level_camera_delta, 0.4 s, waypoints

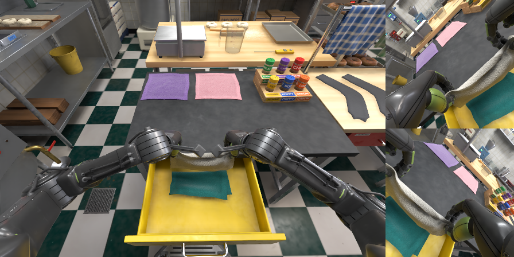R 135 503 305, 2 100 -1, -13 1 99, 6, tips 16 39 123, 24 60 124, 6 59 124, -10 43 56, -22 42 51. L -62 503 304, -1 100 -1, -12 -2 -99, 5, tips 16 -42 122, 23 -63 125, 6 -62 124, -10 -43 56, -22 -42 51. Base. Head 0 50. Camera 1409, 0 77 64, 100 0 0

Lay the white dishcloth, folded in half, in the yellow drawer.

R500506499500500500494t502519492i499493497m499492497r500500500l500500500 L501507499500500500495t501486494i499509497m500508497r500500500l500500500 B500500500
